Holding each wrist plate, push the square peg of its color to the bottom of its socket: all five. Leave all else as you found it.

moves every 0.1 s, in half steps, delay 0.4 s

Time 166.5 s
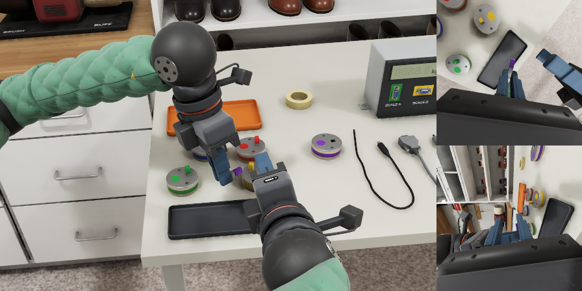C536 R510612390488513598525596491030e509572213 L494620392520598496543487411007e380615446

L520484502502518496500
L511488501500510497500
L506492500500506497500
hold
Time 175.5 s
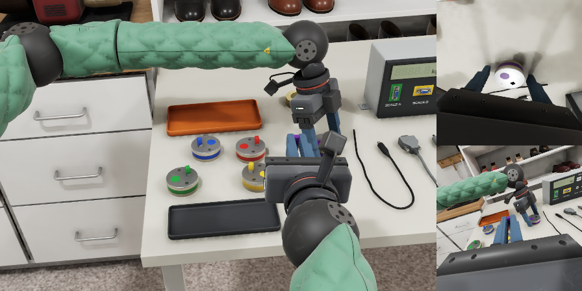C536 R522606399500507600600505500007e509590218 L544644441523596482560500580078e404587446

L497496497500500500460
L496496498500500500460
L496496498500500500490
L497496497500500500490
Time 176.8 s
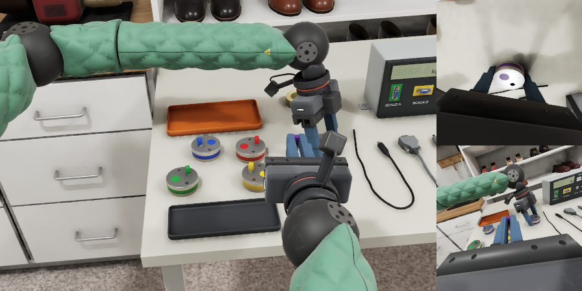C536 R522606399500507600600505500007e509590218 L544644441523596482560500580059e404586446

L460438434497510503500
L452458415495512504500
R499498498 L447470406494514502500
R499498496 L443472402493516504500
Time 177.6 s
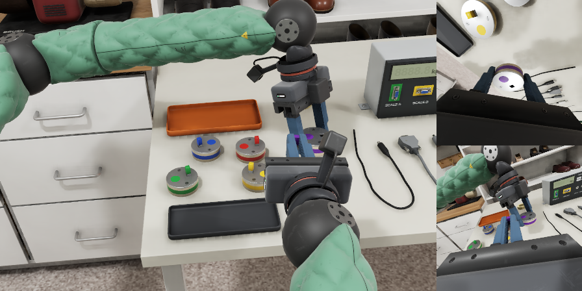C536 R523606399500507600600505500007e509590218 L532627420520595477569504572059e398592447

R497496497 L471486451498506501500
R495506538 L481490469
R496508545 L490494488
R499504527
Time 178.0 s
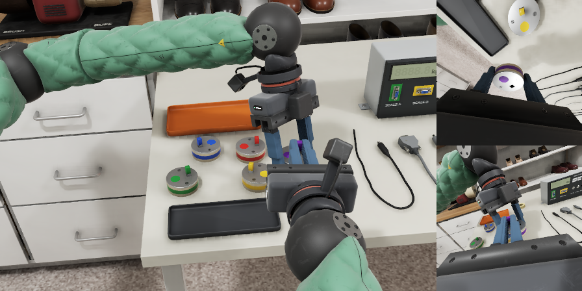C536 R523604392500507600600505500007e510590212 L522622402515595472575507566059e394596448

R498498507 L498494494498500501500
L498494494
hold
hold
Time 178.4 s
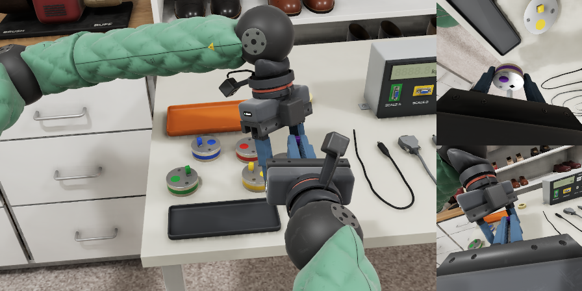C536 R523606398499508600600505501007e510589217 L519621396514595471576508564059e393597448

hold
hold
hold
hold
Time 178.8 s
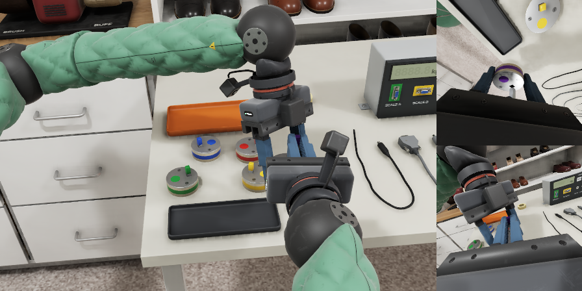C536 R523606398499508600600505501007e509589218 L519621396514595471576509564059e394597448

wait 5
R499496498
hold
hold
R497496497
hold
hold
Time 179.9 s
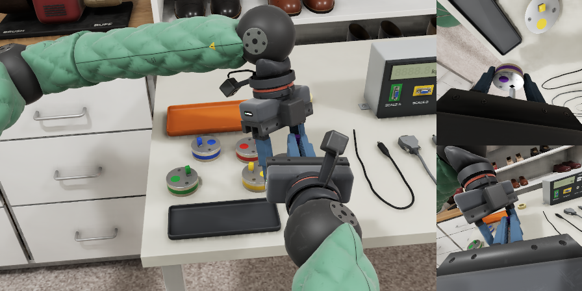C536 R523606399499508600600505501007e509589218 L519621396514595471576509564059e393597448

R499500496
R501504492500500497500
R501506492
R499506496
R496506498
R496506498
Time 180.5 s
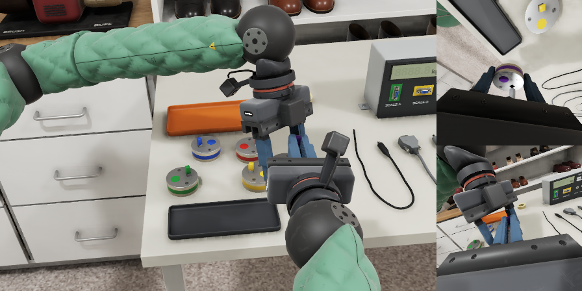C536 R523606398499508600600505501007e509589218 L519621396514595471576509564059e393597448

R497506497
R497506497
R497506497e496494514 Le506492500
R497508497e497494515
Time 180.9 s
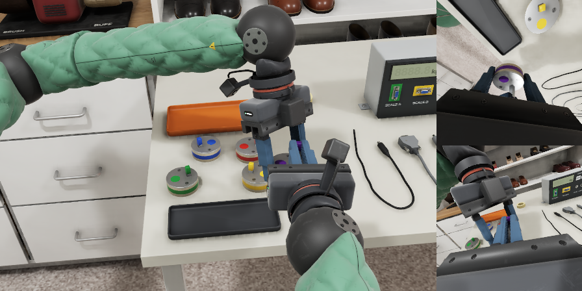C536 R523608398499508600600504501007e510591217 L519621396514595471576509564059e393597448

R497506497e497498515
Re497496515
hold
hold
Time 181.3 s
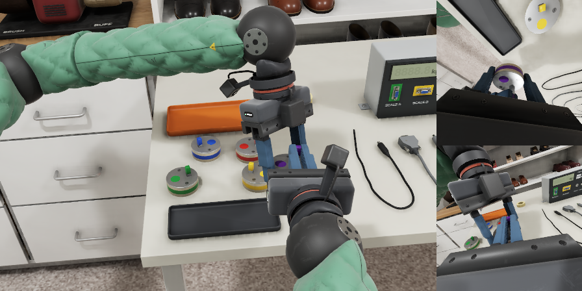C536 R523610397499507600600504501007e510592217 L519621396514595471576509564059e393597448

hold
hold
hold
R496498498500500500510
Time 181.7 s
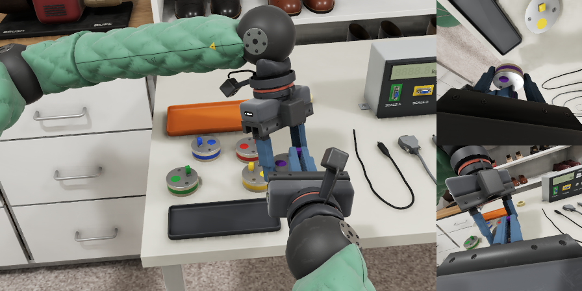C536 R523611397499507600600504501007e510593217 L519621396514595471576509564059e394597448

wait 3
R498496494
R498494479
R497494463500500503500
R498494452501500510500
R498494454500502518500
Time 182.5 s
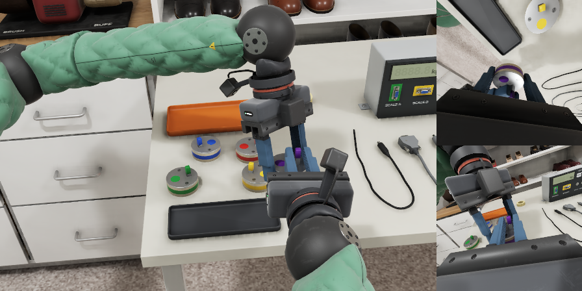C536 R523611397499508600600504501017e510593217 L519621396514595471576509564059e393597448

R497496466499502527500
R496496480500502534500
R496496485500502537500
R498498486500502537500
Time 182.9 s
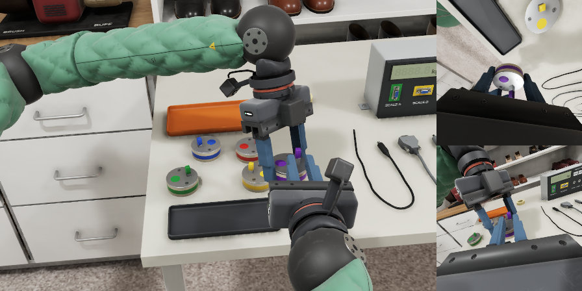C536 R523611390499507600600508500017e511593210 L519621396514595471576509564059e393597448

R497500487500502537500
R497504490500502537534
R496506495498502535500
R494506500498504535540
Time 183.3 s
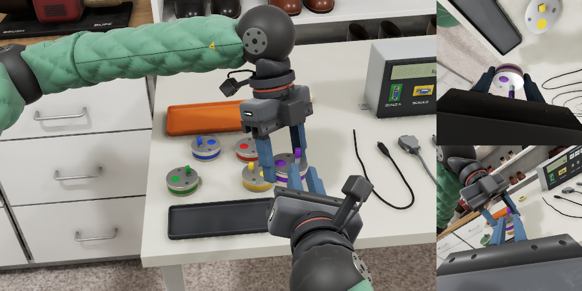C536 R523611385499508600595532498017e511593205 L519621396514595471576509564059e393597448

R494504502500504537540
R495504504500502537500e498494520
R495504507500502537500e498486523 Le504490502
R495504507500504537500e498484525 Le507492499
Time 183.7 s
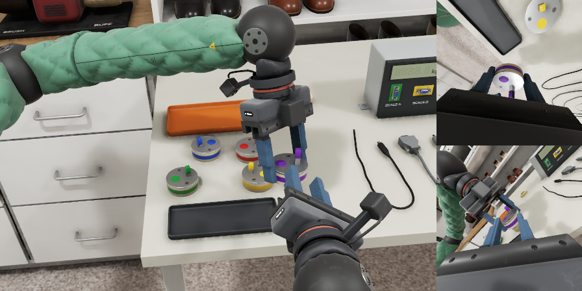C536 R524612383499508600582557497044e512591203 L519621396514595471576509564059e393597448

R498502507501504536500e497478524
R496500508501504536500e496474527 Le504490502
R495500510498502535500e496470529
R494500508498502535500e496466532
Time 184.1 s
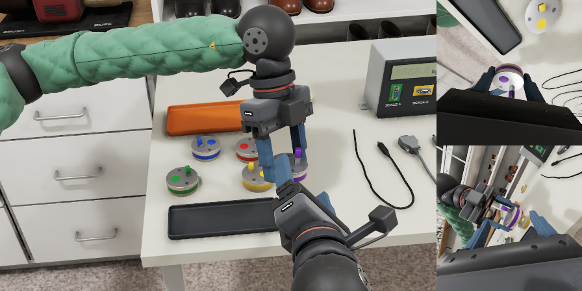C536 R523613384499508600565576495084e511593205 L519621396514595471576509564059e393597448

R494504508500504537500e495466528
R496498511501504536500e494466534
R495498512500502534500e493462532
R495498512497502531500e493464535
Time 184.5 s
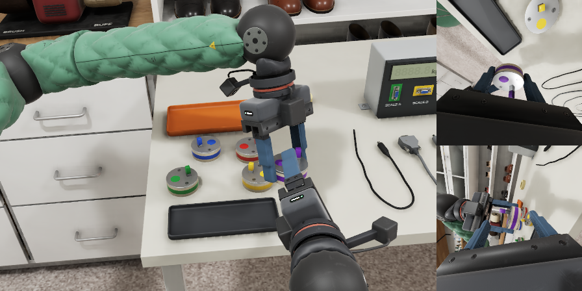C536 R523614387499508600539592493084e511591207 L519621396514595471576509564059e393597448

R495498512499502527500e493468538
R494500515501502523500e491468539
R494500526e489476546
R496498532e488484554
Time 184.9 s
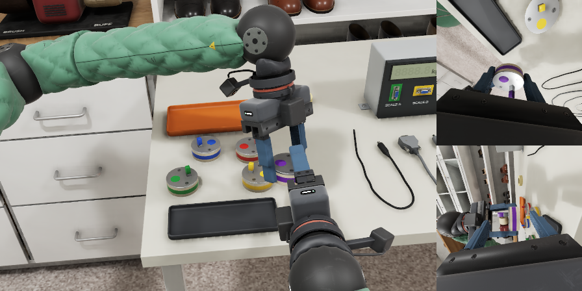C536 R523615390499508600512599492084e511587211 L519621396514595471576509564059e393597448

R495500528e489486549
R496500517e490484535
hold
hold
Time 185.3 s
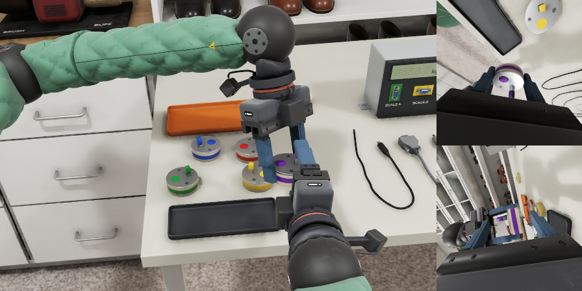C536 R523616394498508600496600492084e509583216 L519621396514595471576509564059e393597448

hold
R496496498500500500460
R496496498500500500460
R494496500500502500460
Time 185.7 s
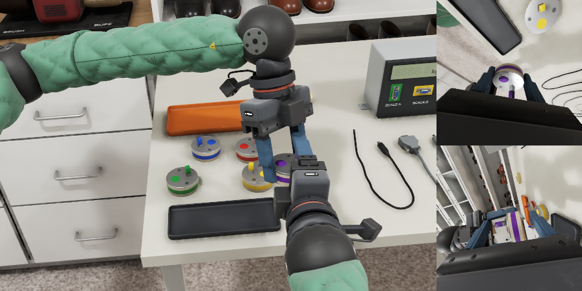C536 R523616399498508600496600492084e508582221 L519621396514595471576509564059e393597448

R496496498500502500460
R496500495500500500460
R495498497500500500460
R493496498500500500460
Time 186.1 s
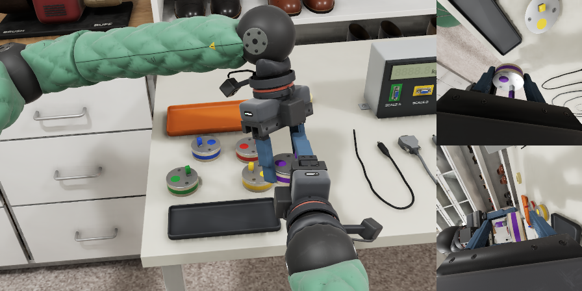C536 R523616398498508600496600492072e508581221 L519621396514595471576509564059e393597448

R494496500500500500460
R496496498500500500460
hold
hold
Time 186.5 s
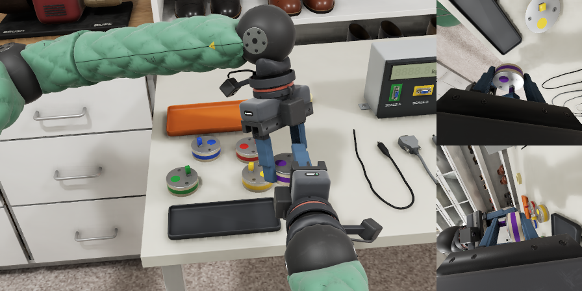C536 R523616398499508600495600492043e509583221 L519621396514594470576509564059e393597448

hold
hold
hold
hold
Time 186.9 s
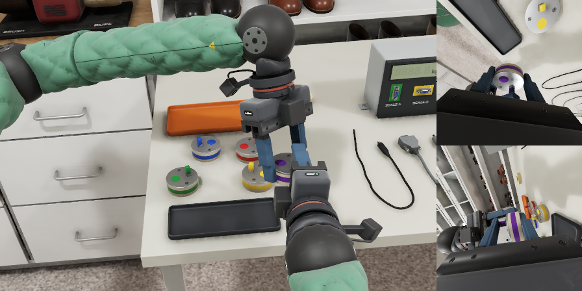C536 R523616398499508600495600492043e509583221 L519621396514594470576509564059e393597448

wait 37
R495496497500500500519
hold
hold
hold
hold
R494498500
hold
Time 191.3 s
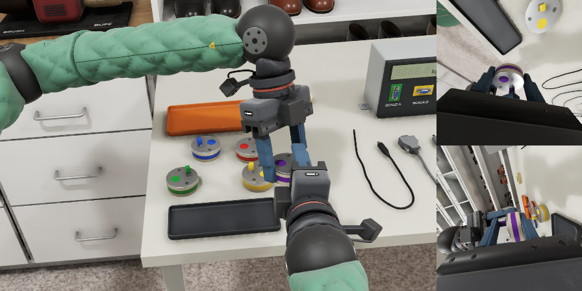C536 R523616398499508600495600492053e508583221 L519621396514595470576509564059e393597448

hold
hold
hold
hold
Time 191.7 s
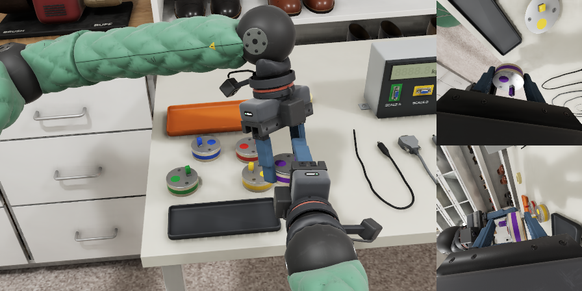C536 R523616399499508600495600492062e508582221 L519621396514595471576509564059e393597448

R495496497
R493496498
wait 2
R495498497
R495498494
R494496481
R495494463
R497490434
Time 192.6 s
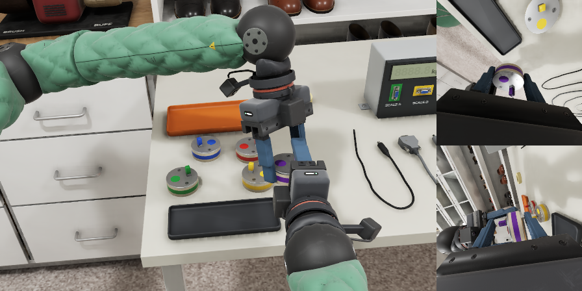C536 R523616399499508600495600492062e508583221 L519621396514595471576509564059e393597448

R502484412
R512476403
R520468409 L498496501
R523464422 L503500513
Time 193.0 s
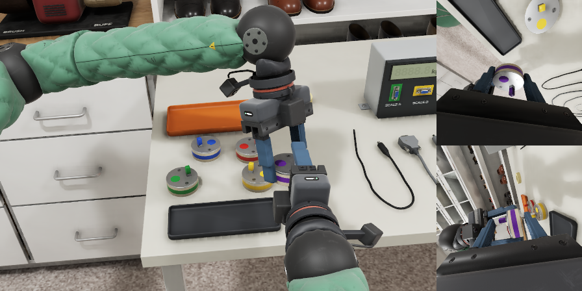C536 R523616395499508600495600492062e509584216 L519621396514595471576509564059e393597448

R521468438 L513504528502498499500
R515476456 L527508550503494497500
R510484471 L538512570503492497500
R504492486 L543516582504490499500
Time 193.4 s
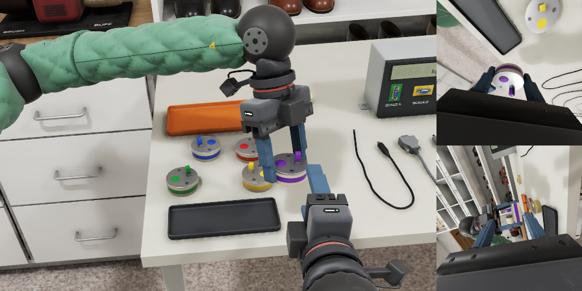C536 R526612375499508600495600492062e511578198 L519621396514595471576509564059e393597448

R499494496 L544516586506488498500
L544516586507486496500
L544516586507486496500
L540514579507488496500e534468497
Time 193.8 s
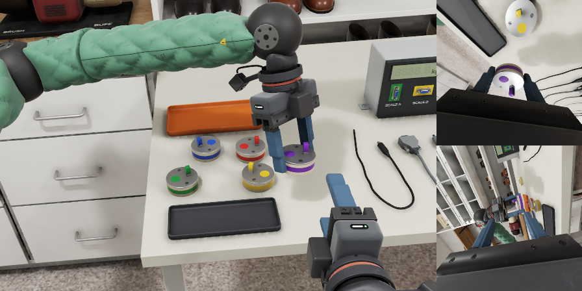C536 R530607365499508600495600492062e509567190 L525624407516595472574507567059e394595448

R497496497 L535516570506488498500e537472495
L532524559506490498500
L524528547506494498500
L516534531504496499500
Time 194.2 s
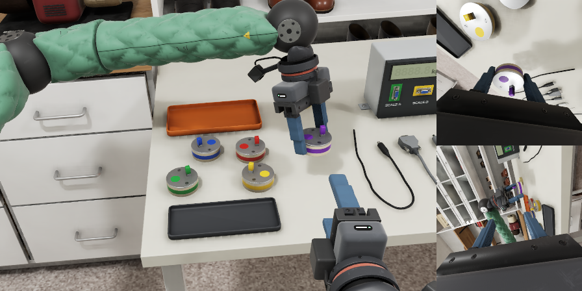C536 R531607365499508600495600492062e509566190 L535629426519596478567504574059e399590447

L507536515502496499500
L501534504
L497526500
R496498498 L497516497
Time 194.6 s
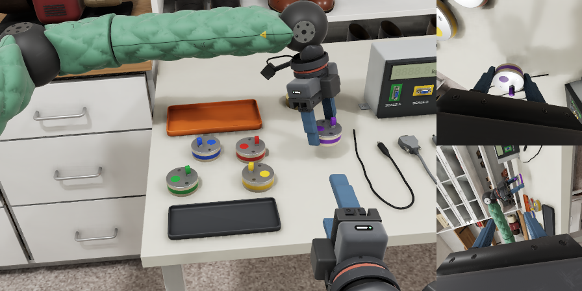C536 R531606365499508600495600492062e509565190 L542635440521596483562501579059e403586446

L497508497
L496502498
R496496498
hold
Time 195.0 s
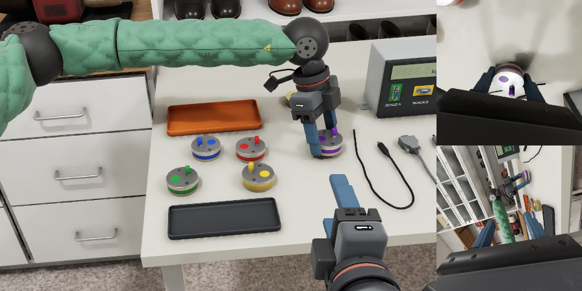C536 R531606365499508600495600492062e509565190 L544643442522596484560500580059e404587446

hold
hold
hold
L497498497502500499519
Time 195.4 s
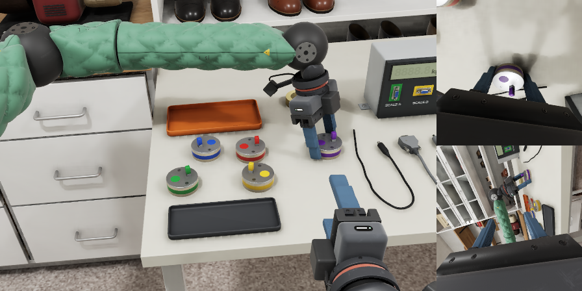C536 R531606364499508600495600492062e509566190 L544645442522596483560500580059e404587446

hold
hold
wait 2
L497498497
hold
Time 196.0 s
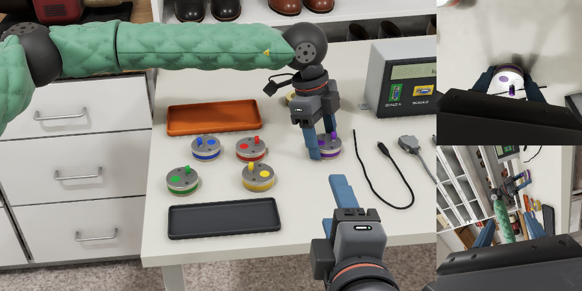C536 R531606365499508600495600492062e509566190 L544645442523596484560499580073e404587446

hold
L497490497500500500500
L496478498
L496452498
L494426500
L490410503
L482404510
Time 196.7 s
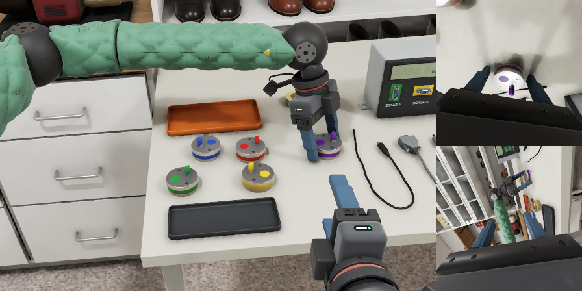C536 R531607364499508600495600492062e509566190 L544644442522596484560500580078e404587446

L473406518
L465414524
L464424528
L467436526
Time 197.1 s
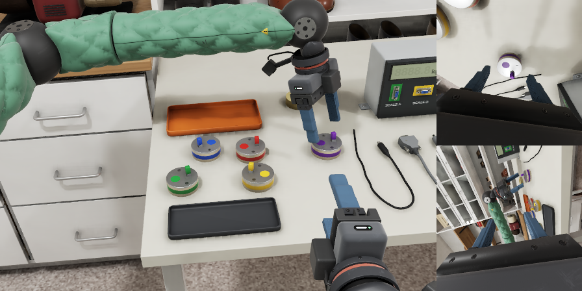C536 R531606364499508600495600492062e509566190 L543631443522596484560499580078e403586446

L473454518
L482470510
L488480505
L493488501
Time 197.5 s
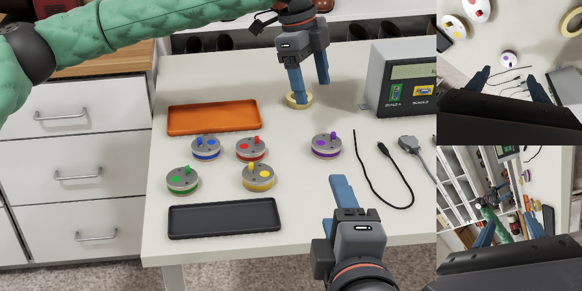C536 R531607365499508600495600492062e509566190 L536613448523596484560499580078e400587447

hold
hold
hold
hold
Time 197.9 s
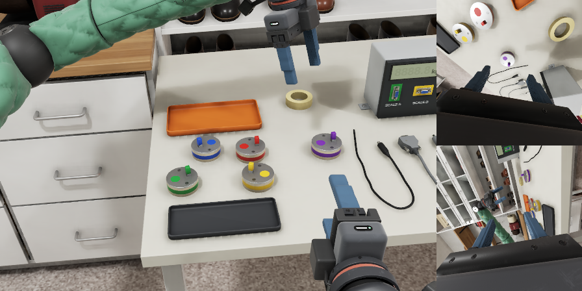C536 R531607364499508600495600492062e509566190 L532606451522596484560499580078e399588447

hold
hold
hold
hold
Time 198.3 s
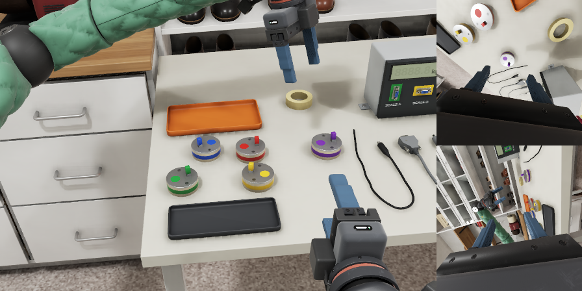C536 R531607365499508600495600492062e509566190 L532605452522596484560500580078e399588447

hold
hold
hold
hold
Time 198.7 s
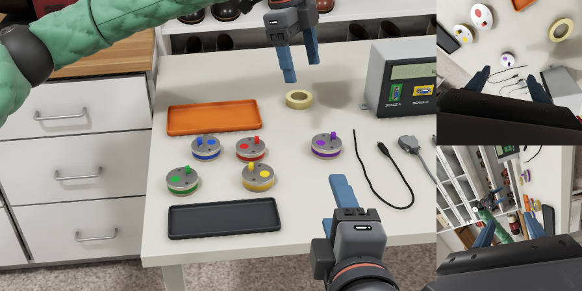C536 R531606365499508600495600492062e509566190 L532605452522596484560500580078e399588447

done
